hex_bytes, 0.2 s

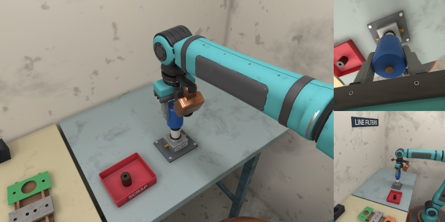R 7 513 559, 0 100 0, 89 0 45, 51. Camera 674, -2 67 74, 100 3 0

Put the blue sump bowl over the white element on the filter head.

7FC80B8EC800800800A1D
